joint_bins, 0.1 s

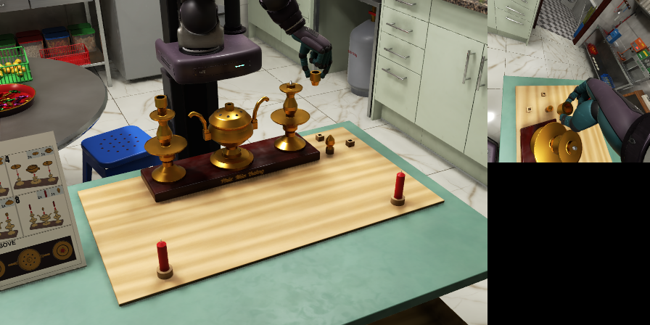R joints 23 14 48 124 31 17 -59, 408 210 239, 0 0 -100, 60 80 0, 13, tips 15 27 124, 16 65 125, 6 45 62, -10 42 56, -22 42 51. Torso joints 728. Base. Camera 1680 -517 809, -80 32 -50, 38 92 -3

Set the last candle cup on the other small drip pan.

142 121 128 126 136 144 113 2 128 128 128 128 128 128 128 128 128 128 128 128 128 128 128 128 128 128 128
